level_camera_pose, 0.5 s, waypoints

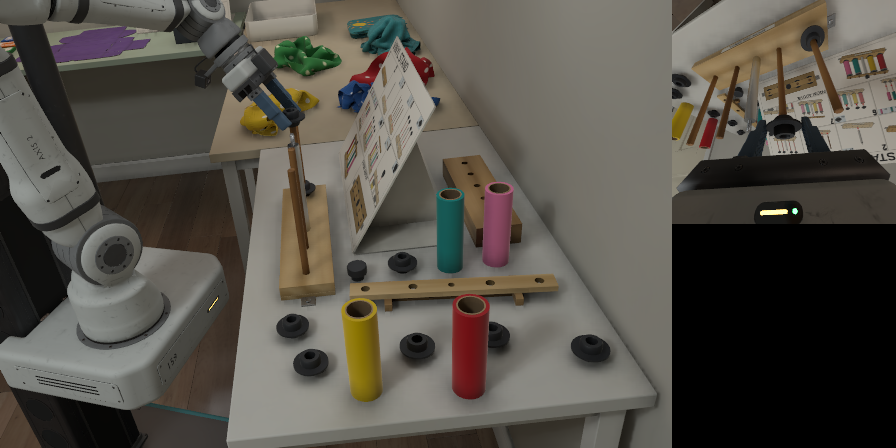R -122 396 1015, 57 81 -14, 24 -1 97, 49. Camera 623, -5 53 85, 100 9 0
R469599504557581486524499597049

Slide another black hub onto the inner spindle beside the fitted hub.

R470630504557581486524499597043
